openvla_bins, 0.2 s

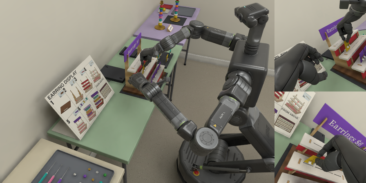R 43 -169 1373, -15 71 69, -86 -44 26, 0, tips 15 40 124, 18 51 125, 6 45 63, -10 43 56, -22 41 51. L 13 -43 1196, -6 25 97, 53 83 -18, 30, tips 15 -25 125, 21 -70 126, 4 -69 125, -13 -70 121, -28 -72 109. Base. Camera 977, 0 -75 -66

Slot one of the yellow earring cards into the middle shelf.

128 131 131 128 134 131 0 129 128 128 128 128 128 128 128 128 128 128 128 128 128 128 128 128 128 128 128 128 82 128 128 128 128 128 128 128 128 128 128 128 128 128 128 128 128 128 128
